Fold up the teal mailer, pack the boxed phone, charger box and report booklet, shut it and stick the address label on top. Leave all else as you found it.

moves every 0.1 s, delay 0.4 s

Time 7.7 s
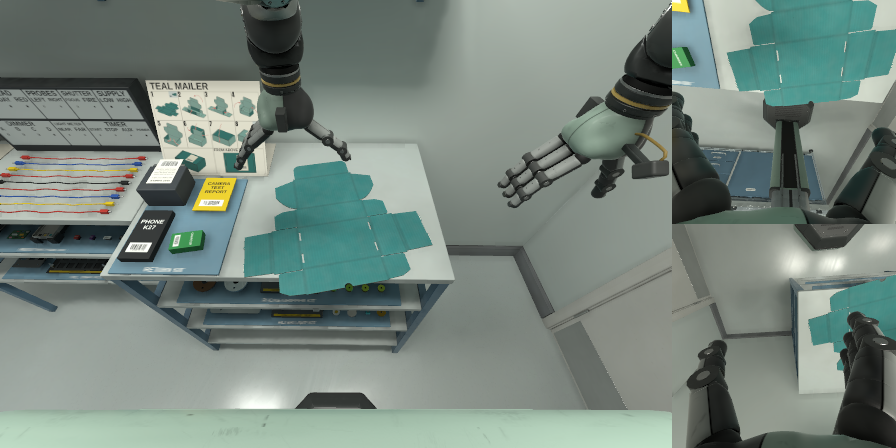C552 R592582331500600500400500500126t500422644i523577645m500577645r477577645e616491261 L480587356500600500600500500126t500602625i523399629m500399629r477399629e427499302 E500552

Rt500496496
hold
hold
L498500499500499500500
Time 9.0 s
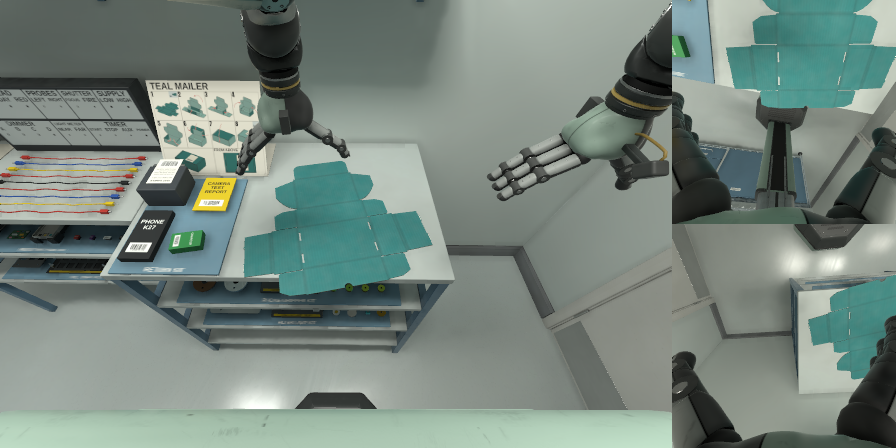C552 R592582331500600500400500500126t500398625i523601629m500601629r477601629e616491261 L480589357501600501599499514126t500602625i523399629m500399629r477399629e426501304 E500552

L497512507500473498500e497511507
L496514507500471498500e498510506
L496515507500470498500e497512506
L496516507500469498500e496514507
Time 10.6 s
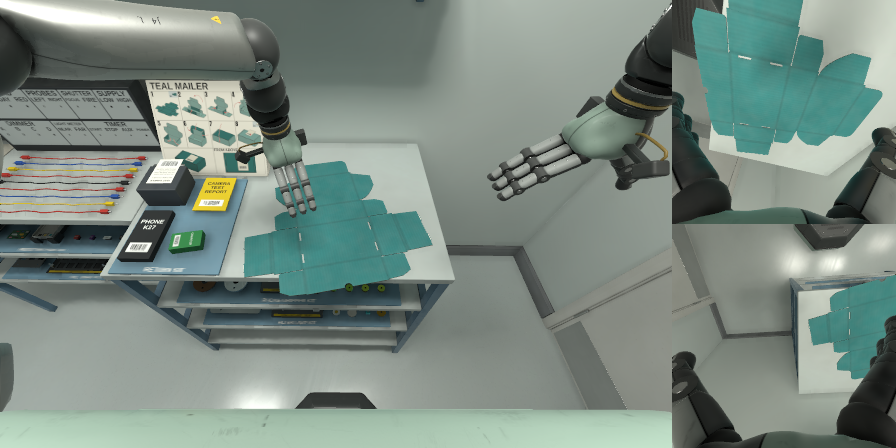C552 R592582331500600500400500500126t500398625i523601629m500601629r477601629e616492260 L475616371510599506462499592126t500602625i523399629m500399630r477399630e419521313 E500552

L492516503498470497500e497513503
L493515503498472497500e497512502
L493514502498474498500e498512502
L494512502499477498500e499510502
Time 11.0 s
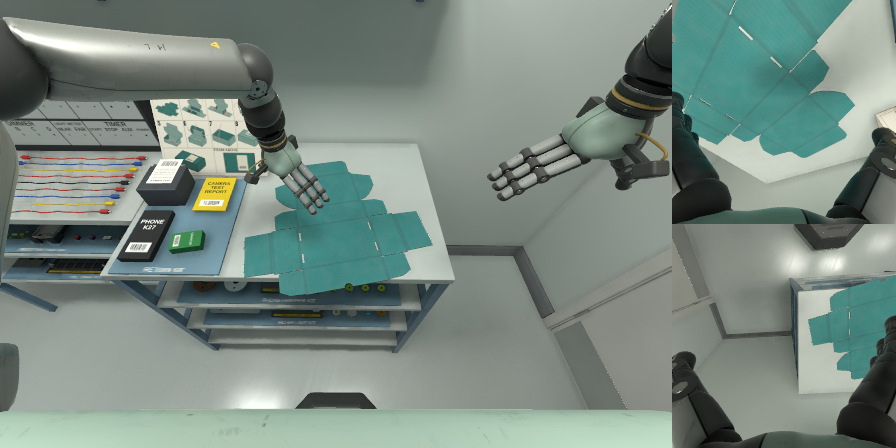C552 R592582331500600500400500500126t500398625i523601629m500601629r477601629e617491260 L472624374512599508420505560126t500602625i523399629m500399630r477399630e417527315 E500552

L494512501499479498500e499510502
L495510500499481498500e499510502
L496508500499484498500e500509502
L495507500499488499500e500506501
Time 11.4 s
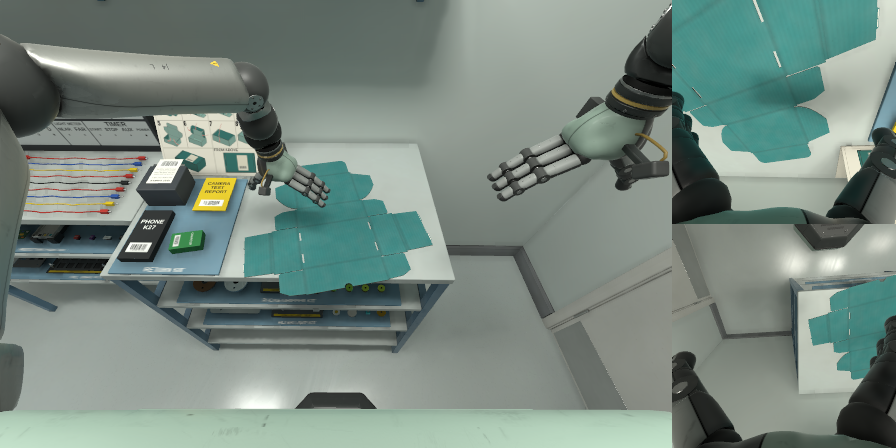C552 R592582331500600500400500500126t500398625i523601629m500601629r477601629e617492260 L469631376512599509403510521126t500602625i523399629m500399630r477399630e415532316 E500552

L496505500500491499500e501504501
L497503500500493499500
hold
L499500499500499500500
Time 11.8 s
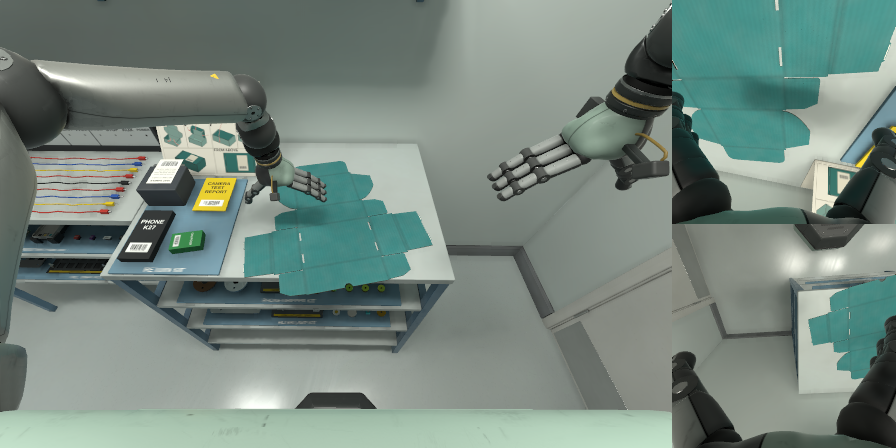C552 R592582331500600500400500500126t500398625i523601629m500601629r477601629e617492260 L468636377512599511401513492126t500602625i523399629m500399630r477399630e414536316 E500552

hold
hold
hold
hold
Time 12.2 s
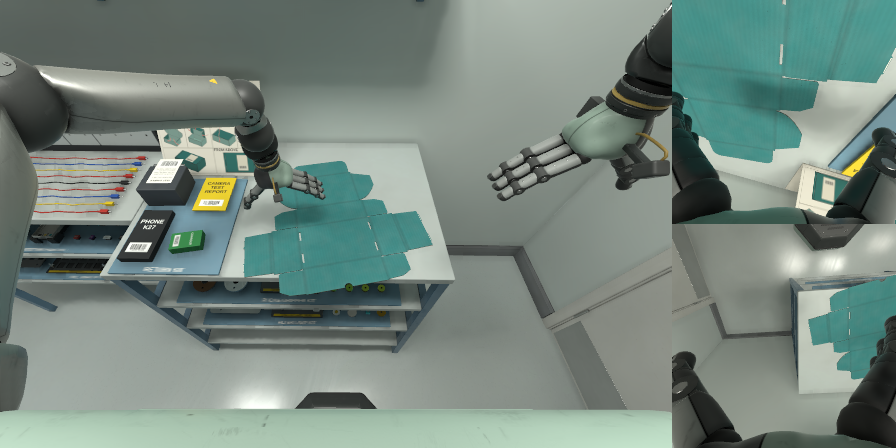C552 R592581331500600500400500500126t500398625i523601629m500601629r477601629e616491260 L467638378512599511403514481126t500602625i523399629m500399630r477399630e413537316 E500552

L499499498
L499498497
hold
hold
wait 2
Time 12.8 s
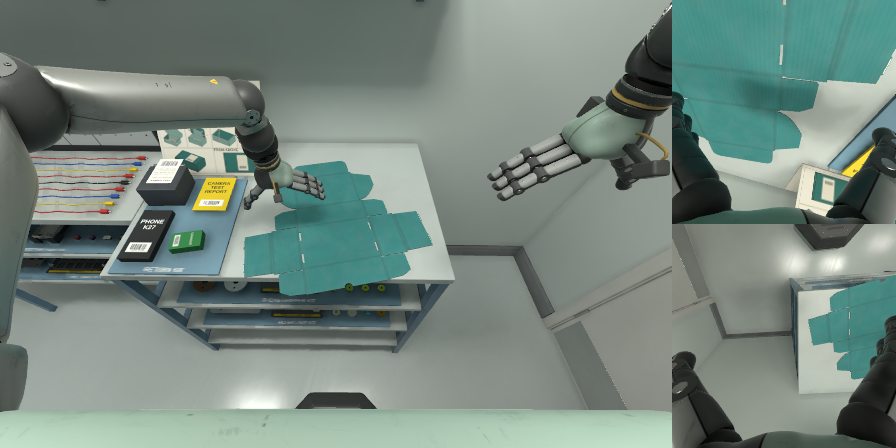C552 R592581331500600500400500500126t500398625i523601629m500601629r477601629e616491260 L467638377512599511403514481126t500602625i523399629m500399630r477399630e413537316 E500552

R501499499501501500500
R505499499501502501500
R509498499502503502500
R513498499503505502500e507504493
R517499499503506503500e509505490
R521500499504507504500e512508488
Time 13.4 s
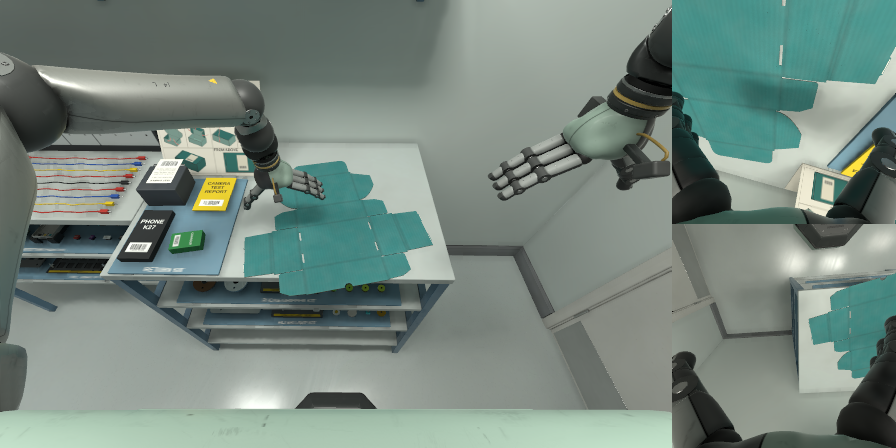C552 R593581331500600501400500501126t500398625i523601629m500601629r477601629e617492260 L467638377512599511403514481126t500602625i523399629m500399630r477399630e413537316 E500552

R523502499505509505500e515512485
R525504498505510506500e517515483
R527506497505510507500e518518482
R527510497505510507500e519522482
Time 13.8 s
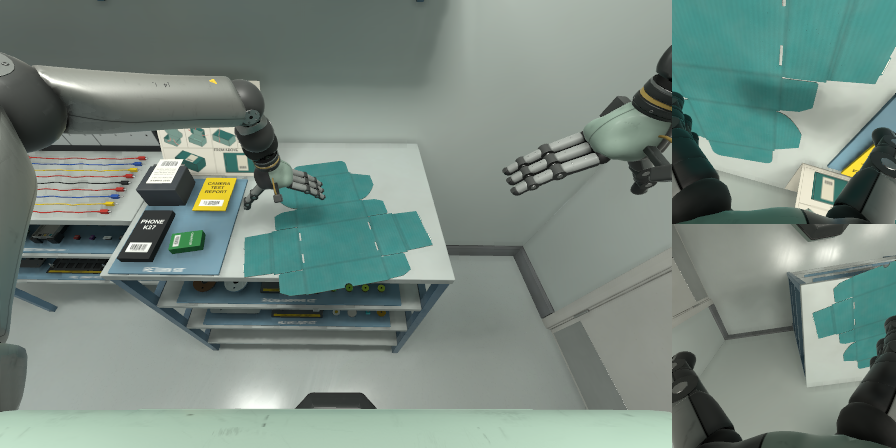C552 R600581332495600505400495508126t500398625i523601629m500601629r477601629e621494256 L467638377512599511403514481126t500602625i523399629m500399630r477399630e413537316 E500552

R526514497506511508500e520526482
R523518497505511509500e520530483
R520523498505511510500e519534485
R515529500505510511500e518538488
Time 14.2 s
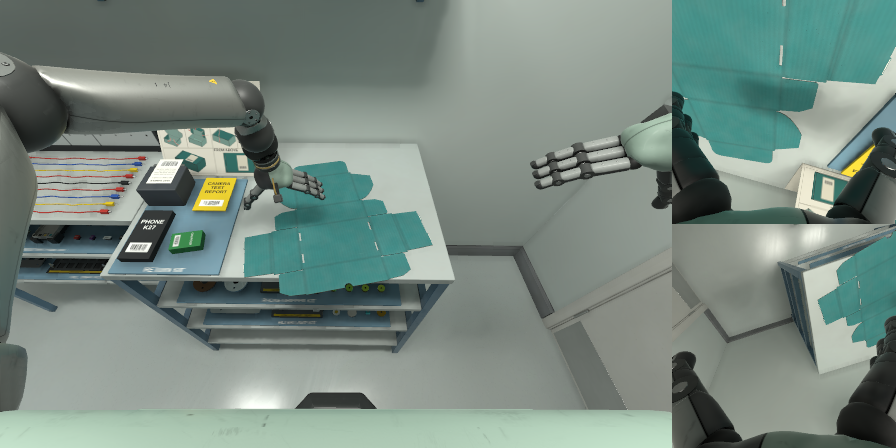C552 R611584332487598514404484522126t500398625i523601629m500601629r477601629e628501247 L466638377512599511403514481126t500602625i523399629m500399630r477399630e413537316 E500552

R509533502504510511500e517541491
R502537504503509512500e515545496
R493541507503507512500e513549500 L498500499
R484542512503505512500e510549506
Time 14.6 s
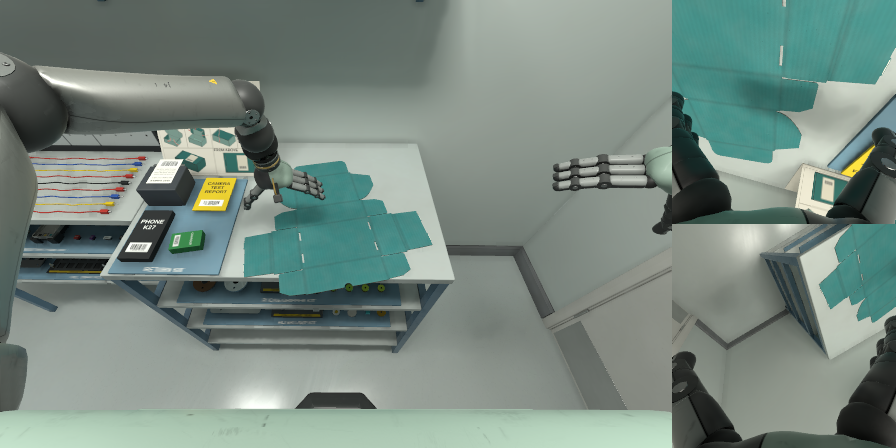C552 R621593332475594525412467536126t500398625i523601629m500601629r477601629e637514239 L466638377512599511403514481126t500602625i523399629m500399630r477399630e413537316 E500552

R474542515502503511500e506551515
R465543519501501511500e503551521
R456540523501499510500e499548527
R449539524500498509500e495545534
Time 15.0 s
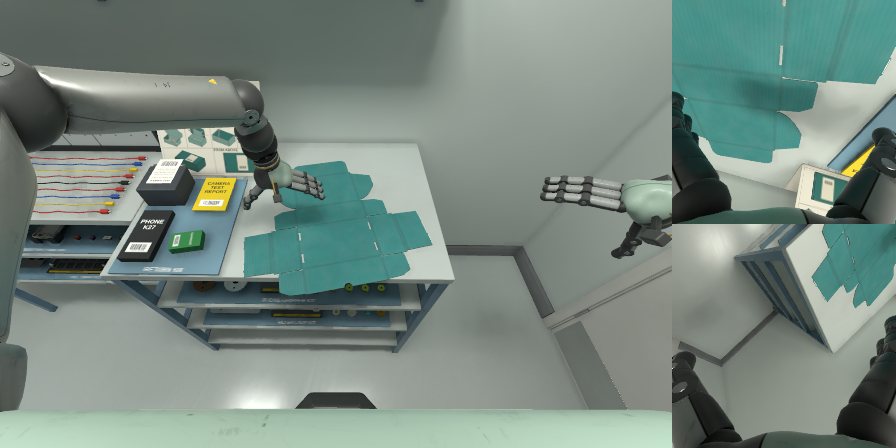C552 R621610335462586533425450544126t500398625i523601629m500601629r477601629e644534236 L466638377512599511403514481126t500602625i523399629m500399630r477399630e413537316 E500552

R441532527501496507500e490540538
R437528526501494505500e487531544
R434524524501492503500e483525546
R434517524501491501500e479519548
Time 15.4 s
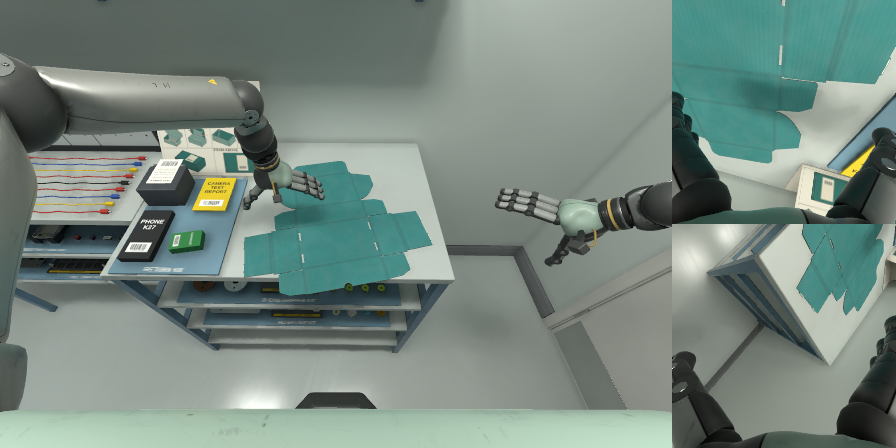C552 R605629344448578534435438544126t500398625i523601629m500601629r477601629e645554244 L466638377512599511403514481126t500602625i523399629m500399630r477399630e413537316 E500552

R433515521501490499500e476512549
R436511520503490496500e474505549
R440508518504490494500e472498548
R445505516504490493500e469492548
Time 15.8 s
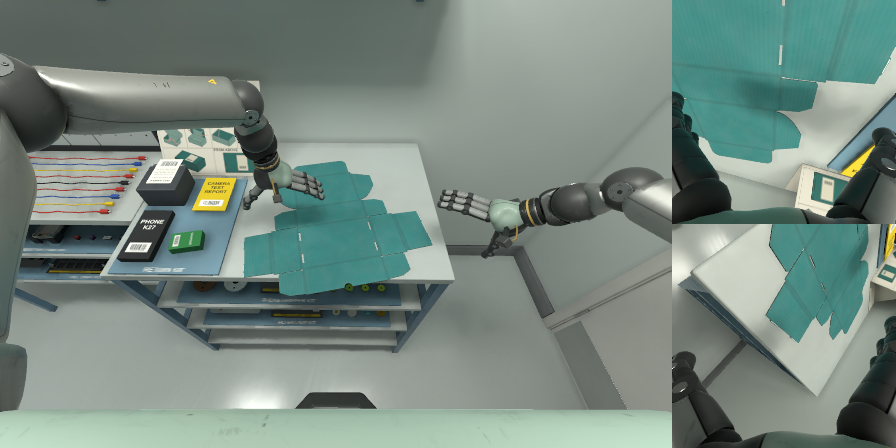C552 R577642356439574528435433537126t500398625i523601629m500601629r477601629e640569262 L466638377512599511403514481126t500602625i523399629m500399630r477399630e413537316 E500552

R452502515505490491500e468487545
R459500515506490490500e467481542
R467499515506491489500e466479538
R473497515507491488500e467477532
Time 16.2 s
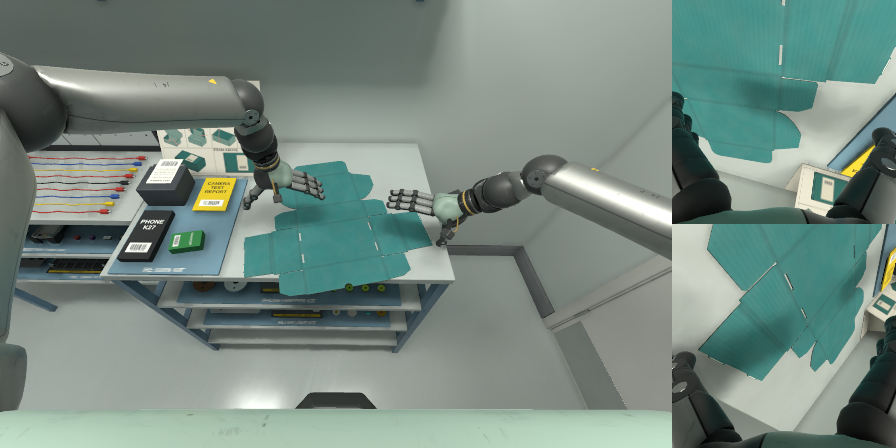C552 R550647365440577521427436523126t500398625i523601629m500601629r477601629e629571282 L466638377512599511403514481126t500602625i523399629m500399630r477399630e413537316 E500552

R479495515508492488500e469476527
R486493516508493488500e470474523
R490492516508494488500e470474520 Le503500501
R494491516508495488500e472474517
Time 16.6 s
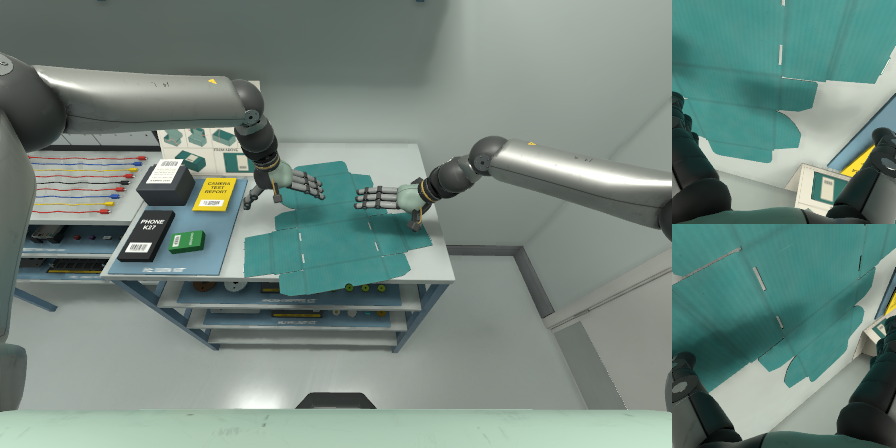C552 R534647372449584519415447507126t500398625i523601629m500601629r477601629e616563300 L466638377512599511403514481126t500602625i523399629m500399630r477399630e413537315 E500552

R497490516507496489500e474478513 Le502503501
R499489516507496490500e477480510
R501490514507497491500e479483508
R502487513506498492500e482483506
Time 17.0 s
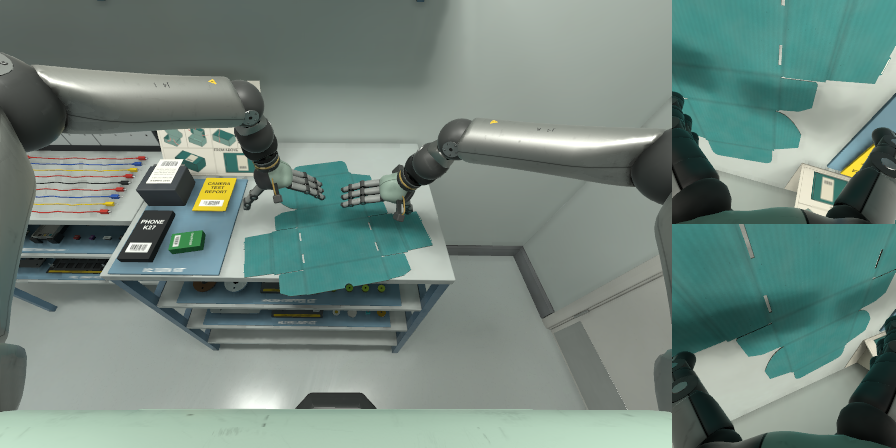C552 R528645380463589525407464492126t500398625i523601629m500601629r477601629e603552310 L466638377512599511403514481126t500602625i523399629m500399630r477399630e413537315 E500552

R503491509505498494500e486488504
R502492507504499496500e488490503
R501494505503499497500
R501496502
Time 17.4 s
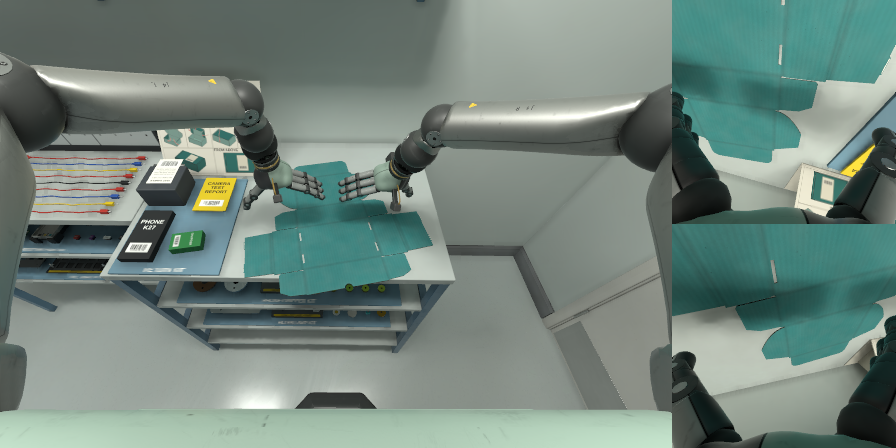C552 R528641387474591533404479484126t500398625i523601629m500601629r477601629e594542314 L466638377512599511403514481126t500602625i523399630m500399630r477399630e413537315 E500552

R500498500500500499500
R500499499
hold
hold
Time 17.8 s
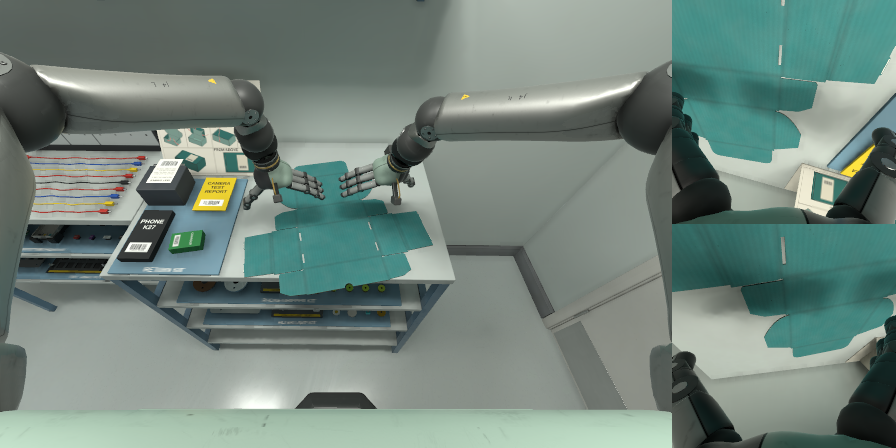C552 R529638391479591537403485481126t500398625i523601629m500601629r477601629e590537315 L466638377512599511403514481126t500602625i523399630m500399630r477399630e413536315 E500552

hold
hold
R500499498
R500498497
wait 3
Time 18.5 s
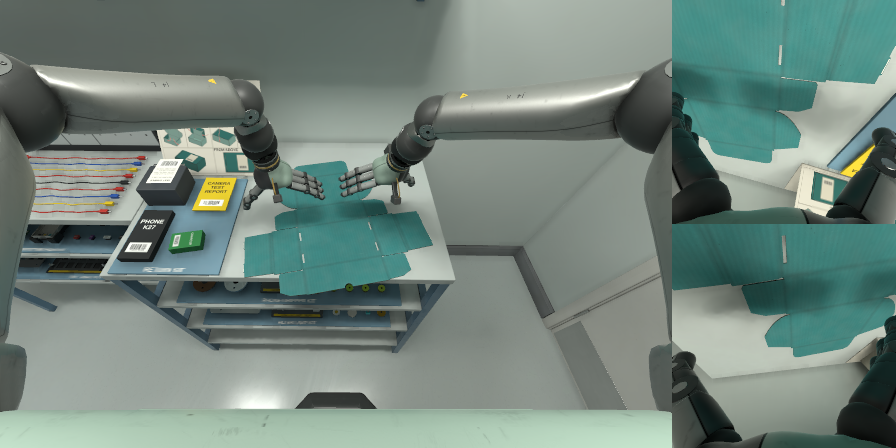C552 R529638391480591537403486481126t500398625i523601629m500601629r477601629e589537315 L466638377512599511403514481126t500602625i523399630m500399630r477399630e413536315 E500552

R500503499 L500503499
R500518499 L501517499
R500532499 L501532499
R500539500501500500500 L500539500
R500539500 L501539500
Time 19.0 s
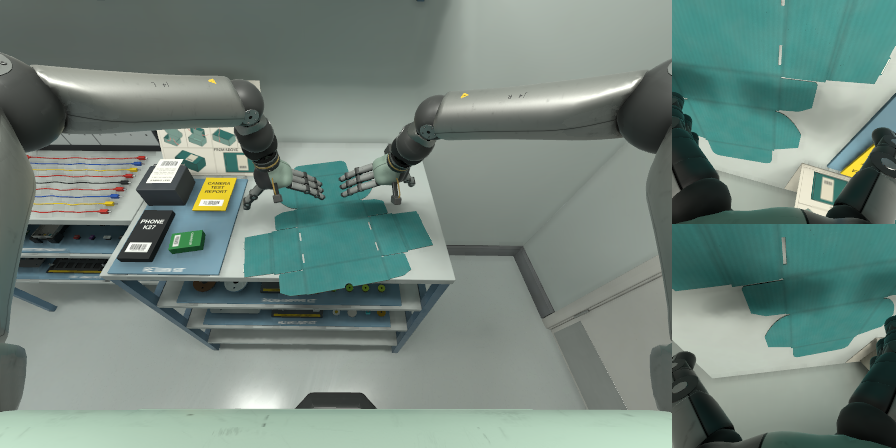C552 R529637390480591537403486481126t500398625i523601629m500601629r477601629e590536315 L466638377512599511403514481126t500602625i523399630m500399630r477399630e413536315 E500552

R499538499 L501539499
R499533498 L500534498
R500520498 L499520498
R501506496499500500500 L501506497
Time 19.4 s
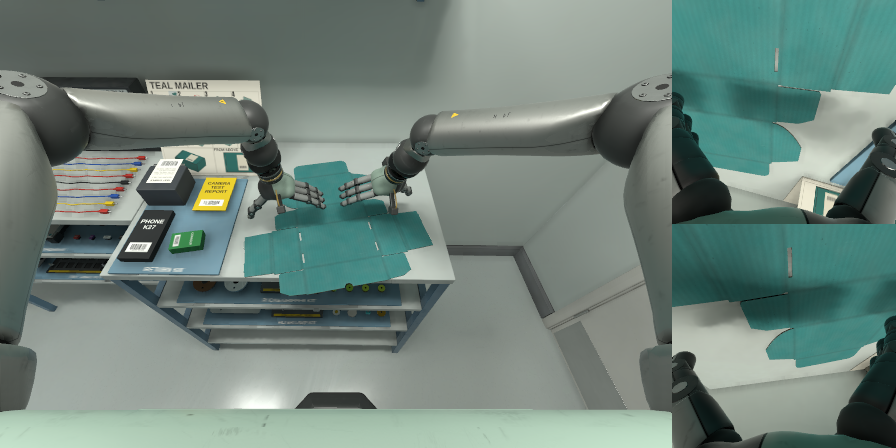C552 R529649391480591537403486481126t500398625i523601629m500601629r477601629e588544316 L467650377512599511403514481126t500602625i523399630m500399630r477399630e415544317 E500552

R503502484493502499500 L503501489500503499500
R505502472488503498500 L504501482500505499500
R505504467486504499500 L505501480500505499500
R506505468486504499500 L505501480500505499500
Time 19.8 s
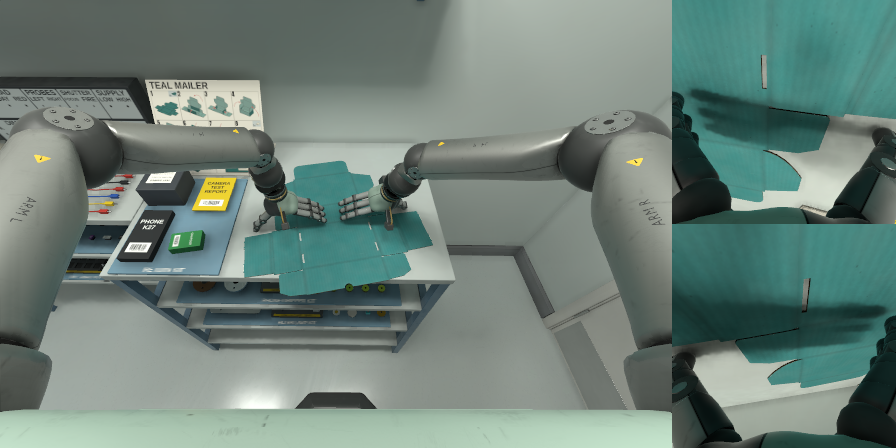C552 R529663390480591537403486481126t500397625i523601629m500601629r477601629e585554317 L467664377512599511403514481126t500602625i523399630m500399630r477399630e418553318 E500552

R506505468486505500500 L505501481500506499500t500501500
R505505469488506501500 L505501483499506498500
R505504470491506502500 L505501484499505498500
R505504470494506502500 L504501485500504499500t500499501
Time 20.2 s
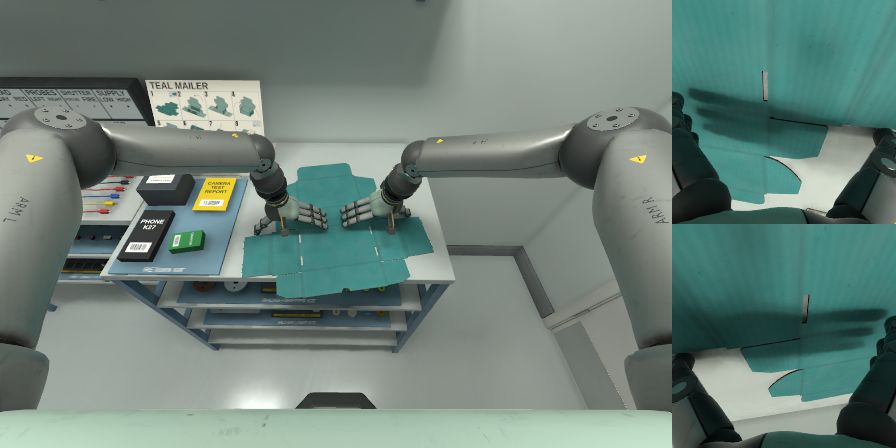C552 R531664382484595525402487486126t500397624i523601629m500601629r477601629e585552318 L469664372512599511402513487126t500602625i523399630m500399630r477399630e416553318 E500552

R505504473497506503500t500501501 L504501486500503499500
R504503478498505503500 L504500488499503498500t500498502
R503503484498504503500 L503500492
R501503490 L502500495500501498500t500497502
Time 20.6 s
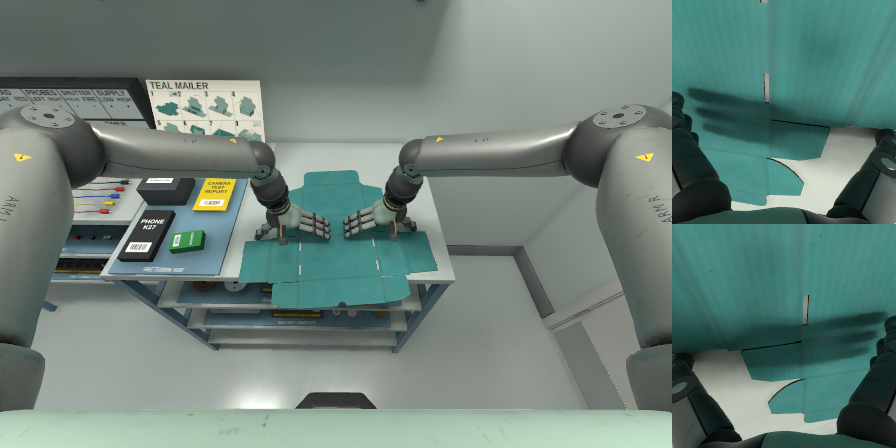C552 R533664370488599511401489494126t500397624i523601629m500601629r477601629e587552317 L471664365513599509401513496126t500604624i523399630m500399630r477399630e414552317 E500552

R501503493499503503500
hold
Lt500497502
Lt500497502
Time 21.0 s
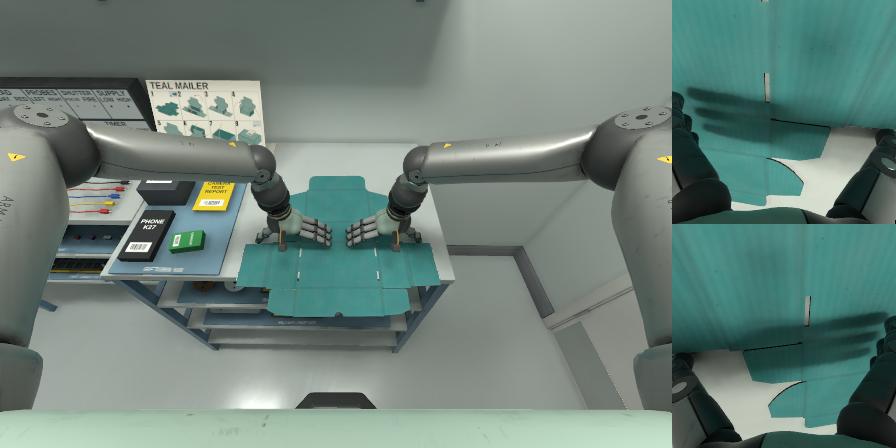C552 R534664362489599510401489499126t500397624i523601629m500601629r477601629e591552316 L472664362513599508401513501126t500604624i523399630m500399630r477399630e412551317 E500552

R500501497 L502498498
R500492500 L502489501
R501479504499502504500t500502502 L501478504500499498500
R501465507499504504500t500501501 L500468500499496497500t500500501
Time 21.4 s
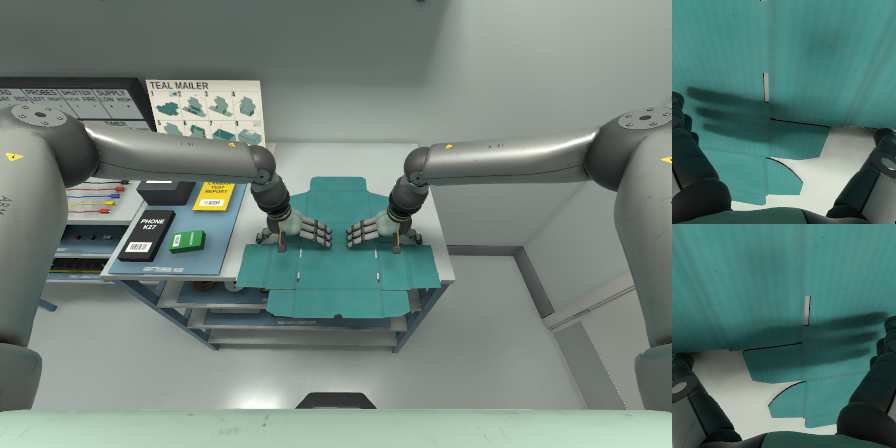C552 R535665361489599510401489500126t500397624i523601629m500601629r477601629e592552316 L472664361513599509401513502126t500603624i523399630m500399630r477399630e412551317 E500552

R501460509498507505500e507482496 L501468490498493495500t500501499
R503467514495514508500t500499499e508489496 L501482477496487492500t500502499
R505477520493519511500 L503498467493481489500
R508486523491522512500e503504499 L505507463492478486500e467518483
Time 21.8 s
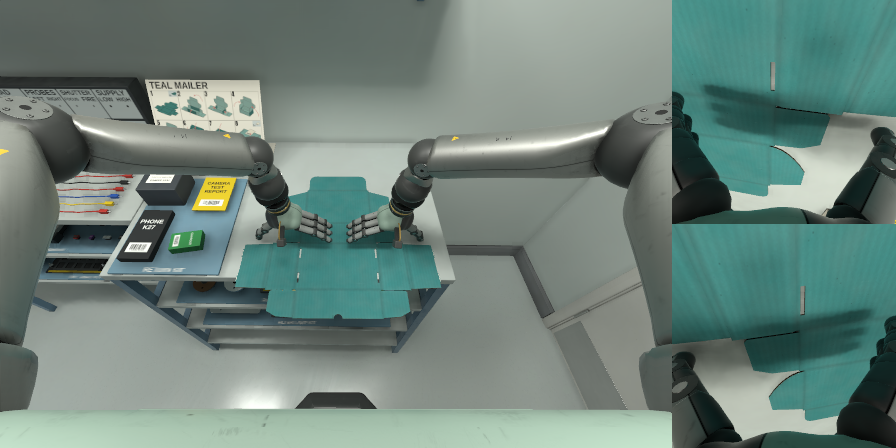C552 R535659362487599509401486502126t500398625i523601629m500601629r477601629e593550315 L472658362514599508401514501126t500601626i523399630m500399630r477399630e411549316 E500552

R510488525491524513500e505511498 L507509462492477485500e467521480
R513490523491524513500 L510508461493477485500e468523478
R516491520491523513500 L512507462493477486500e471525477
R517491520492523513500 L514504464492477485500e476522478
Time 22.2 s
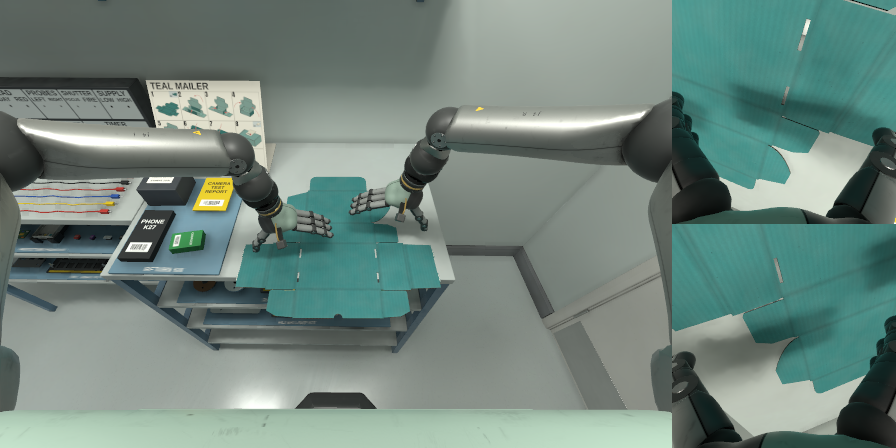C552 R536646370475597505407475525126t500398625i523601629m500601629r477601629e597545313 L473653352526596506406527477126t500603625i523399630m500399630r477399630e400548312 E500552

R519494519492524513500 L514504466492477485500
R520496518491524514500 L516502468493477485500
R521497516491523514500 L517501470493477485500
R522498514492523513500 L517499472492477485500
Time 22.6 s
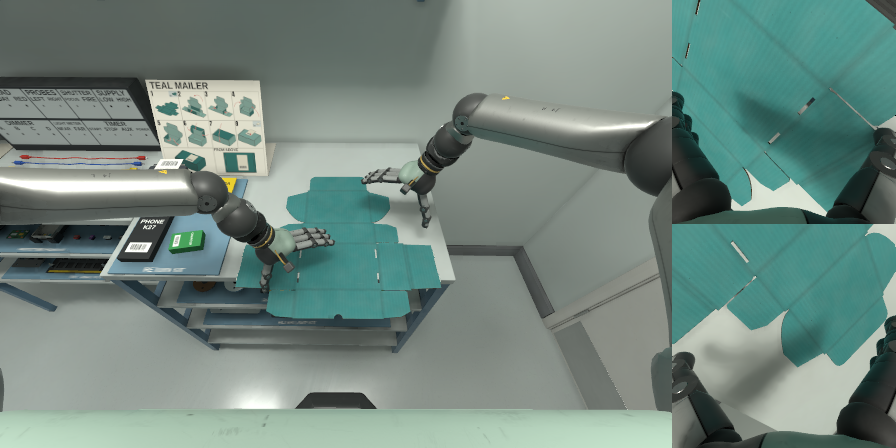C552 R542642380458591504428464560126t500397625i523601629m500601629r477601629e601550311 L478656336544589508428540443126t500603625i523399630m500399630r477399630e386557301 E500552

R523500512492524513500 L517498474492476485500t500499500
R524501509491524513500 L517496477493477485500
R525502507491524513500 L517495479493477485500e495520484
R524503505492523513500 L517493482493477486500
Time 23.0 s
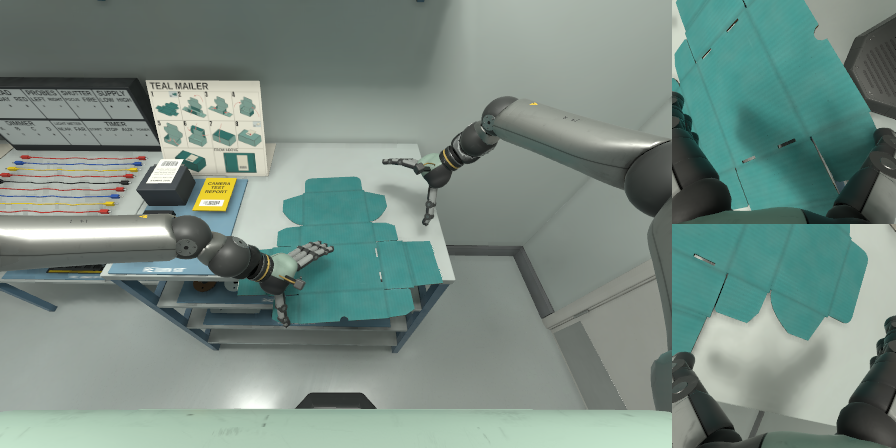C552 R550640388443581510463463585126t500397625i523601629m500601629r477601629e605557309 L485656323559579516463544418126t500603625i523399630m500399630r477399630e377567291 E500552

R522506504493523514500 L516492484493477486500t500501500
R516509508496521515500 L515491486493477485500
R509512513501519517500 L514490488493476485500
R501515521507518519500 L513489491493476485500
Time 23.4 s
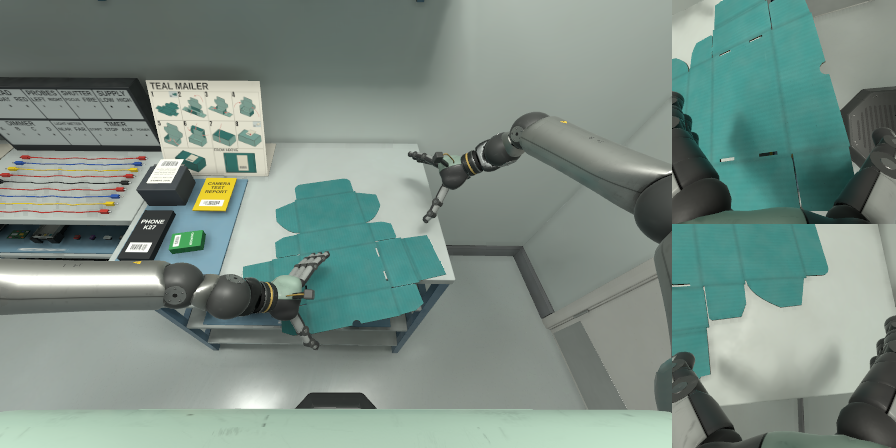C552 R561641393433571522503473596126t500397625i523601629m500601629r477601629e611565304 L493654314567568530504537407126t500602625i523399630m500399630r477399630e373576283 E500552

R497519526511516519500 L511489493493477485500e514535488
R492523527511513517500 L508488494494477485500e518538487
R489524525510510514500 L506488496494476486500e523543483
R488519518507506508500 L504490498493477486500
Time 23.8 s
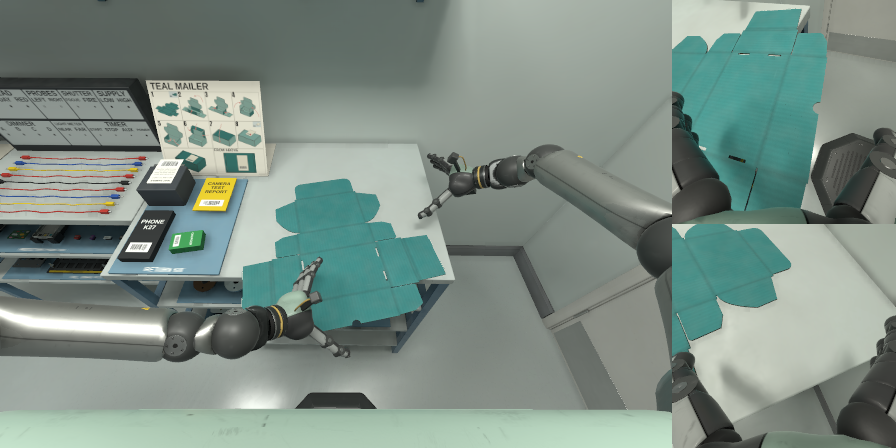C552 R567645399428555541537481591126t500397625i523601629m500601629r477601629e616576296 L499650309567557547543521412126t500603625i523399630m500399630r477399630e374588277 E500552

R490513511503503503500 L502494497494479487500
R494505505 L500507494496483490500
R497500501501501500500 L500520492498489494500
L500522493500495498500
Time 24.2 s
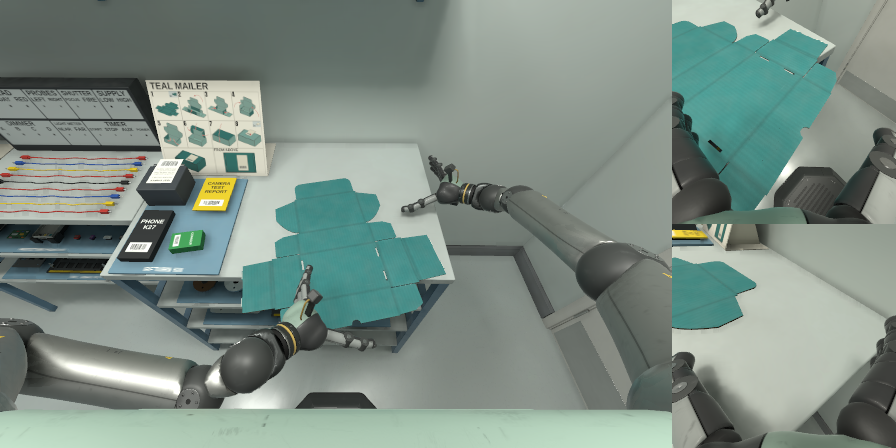C552 R564655410426531560557480580126t500397625i523601629m500601629r477601629e606593296 L502645307559550563573499432126t500603625i523399630m500399630r477399630e381604270 E500552

R499499498 L500517494e504504498
L500509496
hold
hold
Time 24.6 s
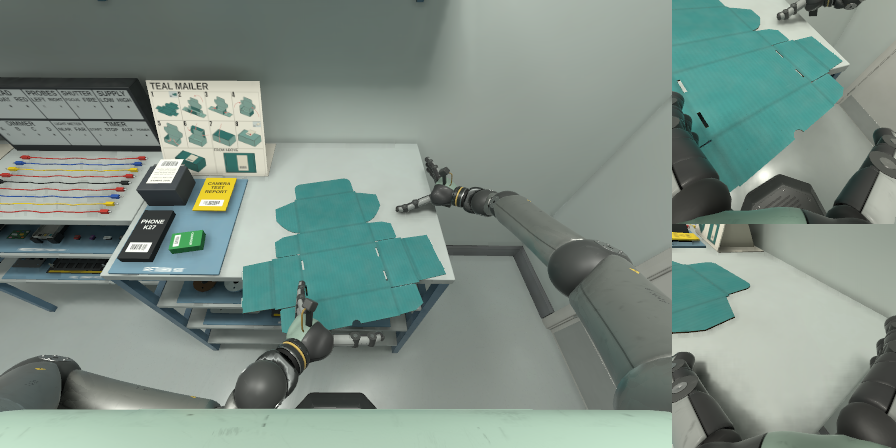C552 R562657413427529562559480579126t500397625i523601629m500601629r477601629e598595300 L502650305551547571585484449126t500603625i523399630m500399630r477399630e390617261 E500552

hold
hold
L500499499500500499500
R499498499
hold
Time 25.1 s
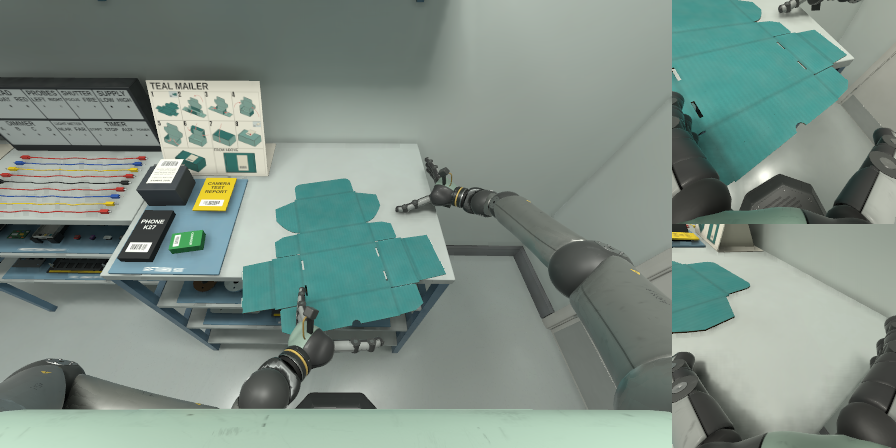C552 R562657413427529562559480578126t500397625i523601629m500601629r477601629e599596299 L502654304551547572585485450126t500603625i523399630m500399630r477399630e391619260 E500552

hold
L499499497
L500498485
L501497471
L502497463
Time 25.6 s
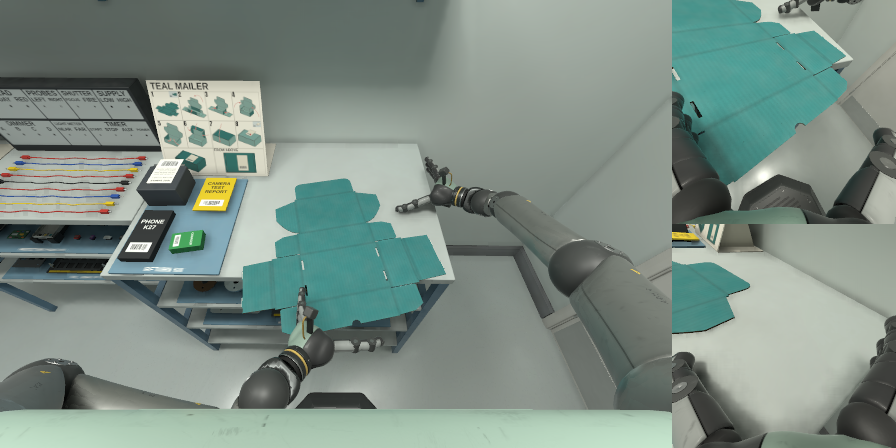C552 R562657413427529562559480578126t500397625i523601629m500601629r477601629e599595299 L502654304551547572585484450126t500603625i523399630m500399630r477399630e391618260 E500552

L501498464e505511465
L498502470e500506468
L496507477e496501474
L495511489e494498482
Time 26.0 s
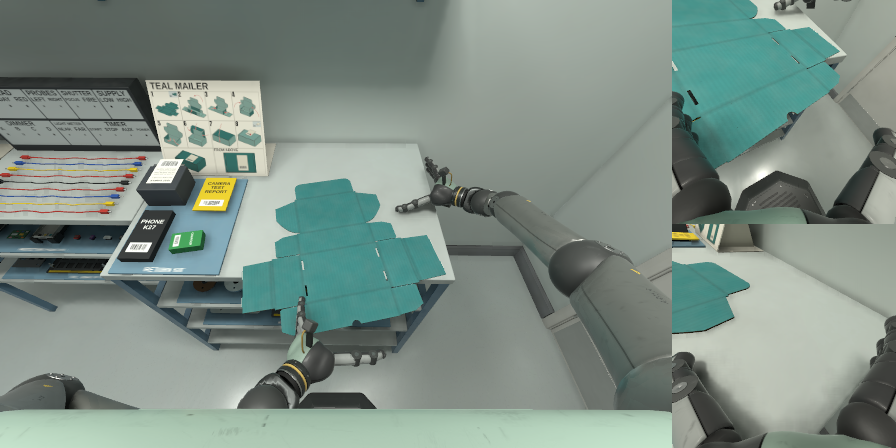C552 R562657413427529562559480579126t500397625i523601629m500601629r477601629e599595299 L503653296551547572585484450126t500603625i523399630m500399630r477399630e392621255 E500552

L496512499
L495508507
L492502513
L488500514
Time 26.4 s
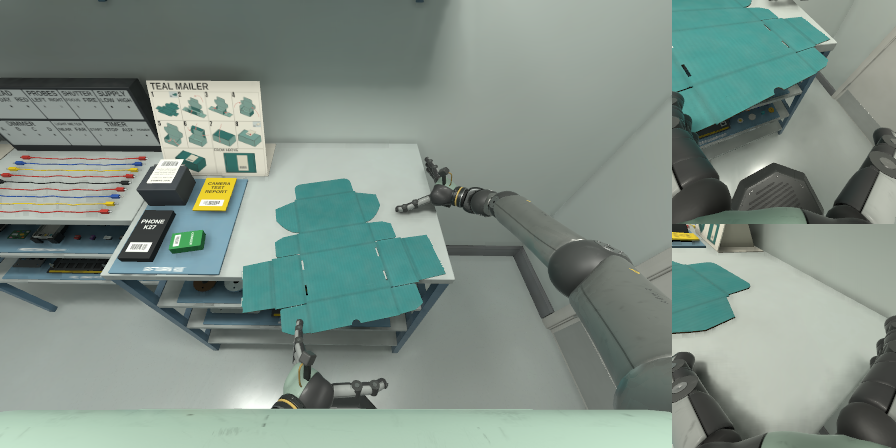C552 R562657413427529562559480578126t500397625i523601629m500601629r477601629e598596300 L502655285551547572585484450126t500603625i523399630m500399630r477399630e392624242 E500552

L486499513
L485499513
L485499513
L485500512
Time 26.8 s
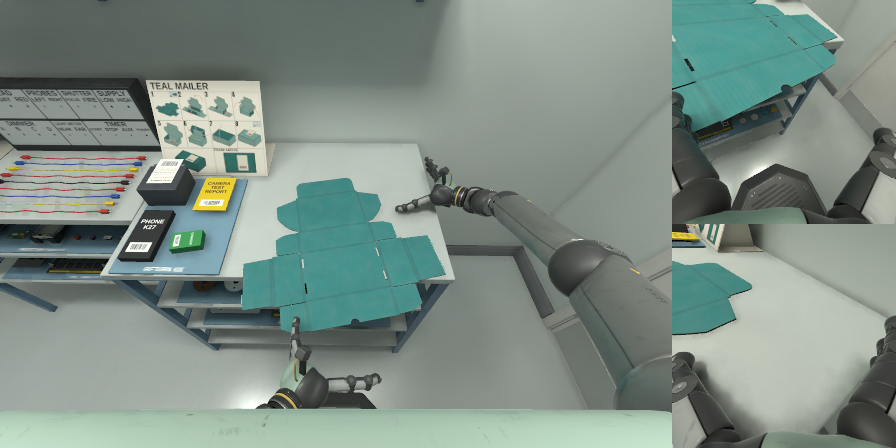C552 R562657413427529562559480578126t500397625i523601629m500601629r477601629e598595299 L499658289551547572585484450126t500603625i523399630m500399630r477399630e389622242 E500552

L486500511
L490500508
L494499503
L496498496
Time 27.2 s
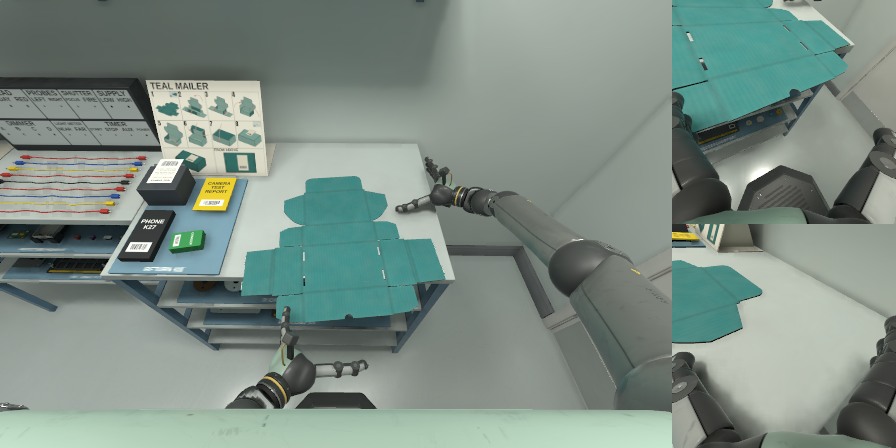C552 R562657413427529562559480578126t500397625i523601629m500601629r477601629e599595299 L493658295551547572585484450126t500603625i523399630m500399630r477399630e383616246 E500552

L499495492
L506488496
L514483505e511509508
L521489515e519514515
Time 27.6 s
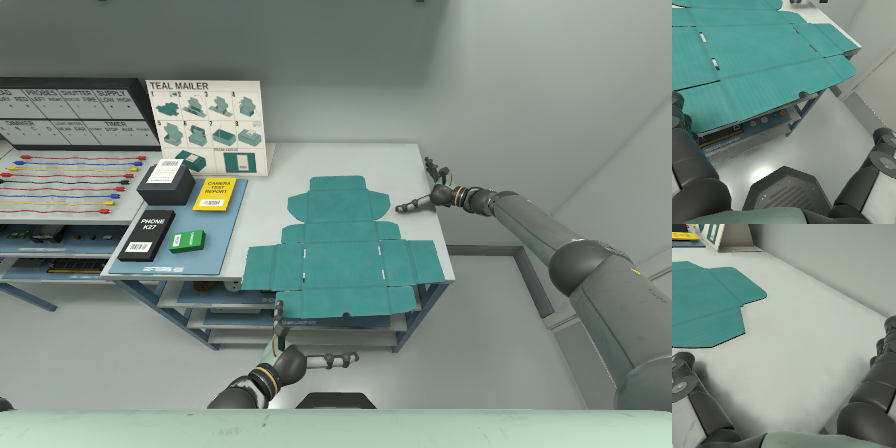C552 R562657413427529562559480578126t500397625i523601629m500601629r477601629e599595299 L489658298551547572585484450126t500603625i523399630m500399630r477399630e379611248 E500552

L525497520500499500500e524518517
L520500517
L513500510
L506500503
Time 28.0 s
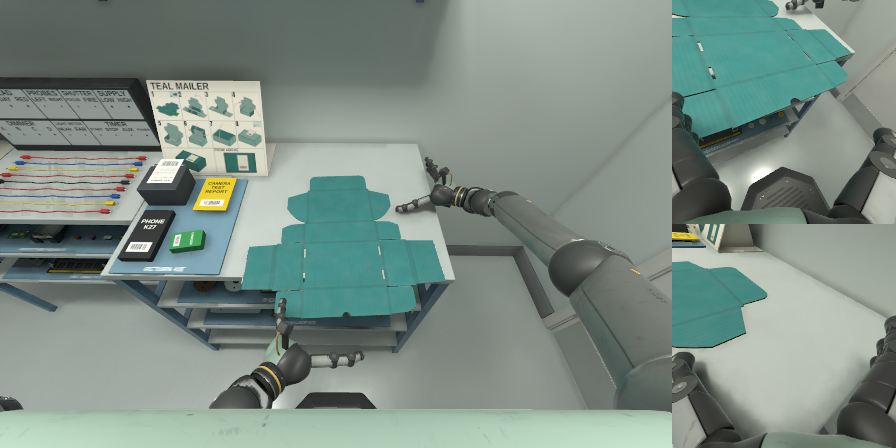C552 R562657413427529562559480578126t500397625i523601629m500601629r477601629e599596300 L493653298551547572585484450126t500603625i523399630m500399630r477399630e380613248 E500552

L501500500
hold
hold
R499499499 L508503498
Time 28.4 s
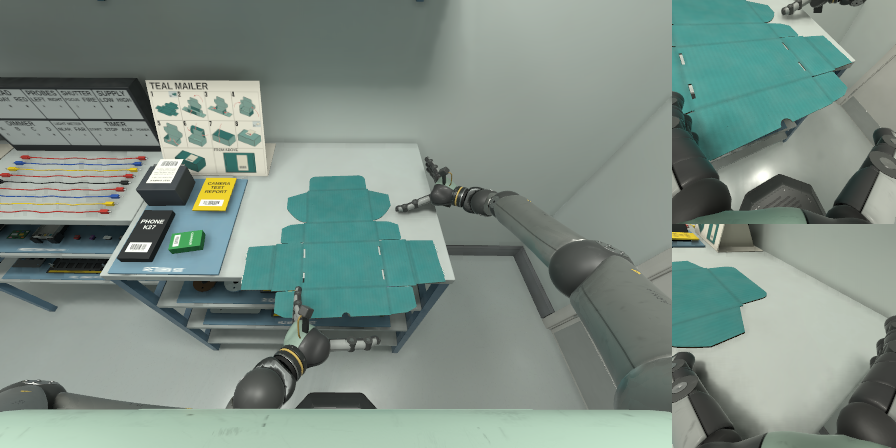C552 R562657413427529562559480578126t500397625i523601629m500601629r477601629e599595299 L500653305551547572585484451126t500603625i523399630m500399630r477399630e388619253 E500552

L516508498
L513511498
L506514499
L502515499
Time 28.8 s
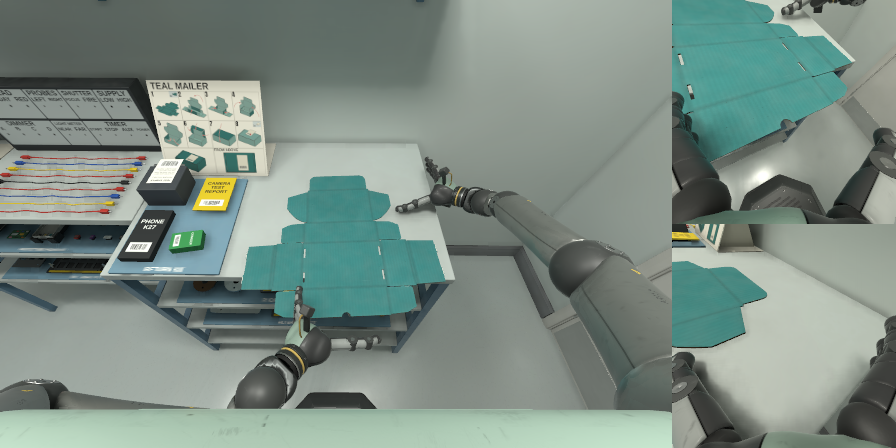C552 R562657413427529562559480578126t500397625i523601629m500601629r477601629e599596299 L501653305551547572586484451126t500603625i523399630m500399630r477399630e389619253 E500552

R496499499 L501515499
R483499500500499500500 L500509498r500498499e501499504
R469499502500498500500
R462498503 L499500499500500500500r500498499
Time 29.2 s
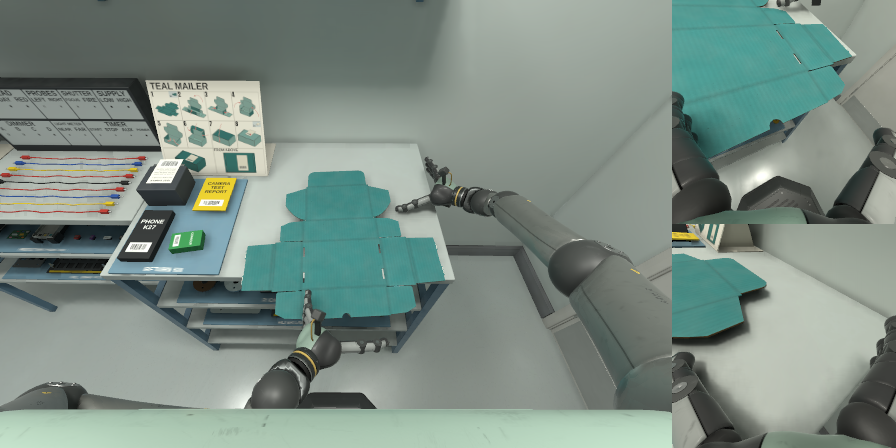C552 R562657413427529562559480578126t500397625i523601629m500601629r477601629e598595299 L506659305550547573586485451126t500603625i523399630m500399630r477399629e394623253 E500552

R461498503500498500500
R464498502500498500500
R468495502 L500497500r500501500
R479489500500499500500 L502488501
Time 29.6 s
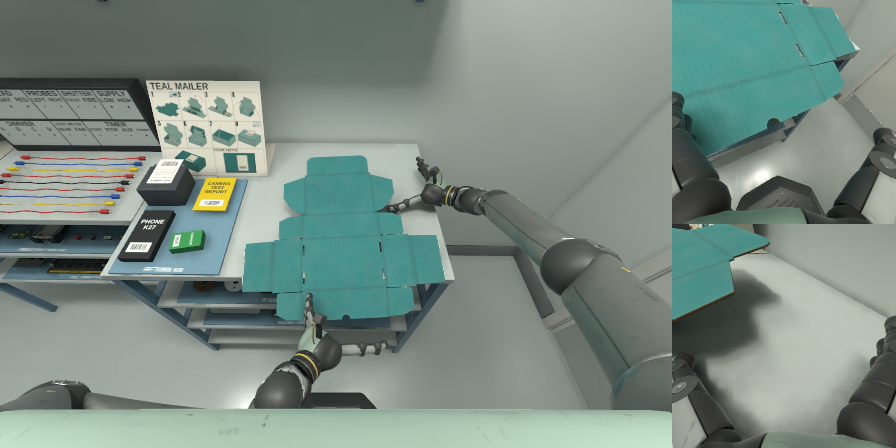C552 R553657414426529561557480580126t500397625i523601629m500601629r477601629e596596300 L506662304550547573586484451126t500603625i523399630m500399630r477397628e394623254 E500552

R491482497 L505477502r500502500
R499485497 L511473506r500501500
Re505496500 L517473511r500499499
R500499498 L523477520
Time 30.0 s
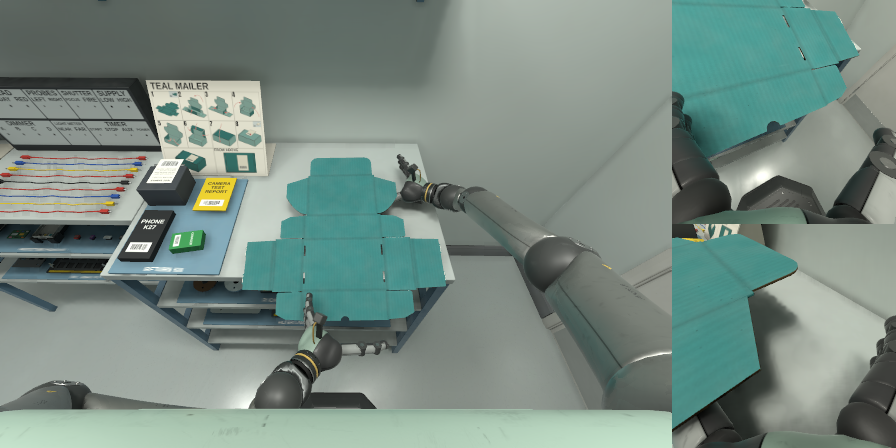C552 R539656416424529559555480581126t500397625i523601629m500601629r477601629e591597302 L506661305550547573586485451126t500603625i523399630m500399630r477397628e395623254 E500552

L527484528e526505527
L527492533e524500531
L527497537e520497530
L526501537e518496527
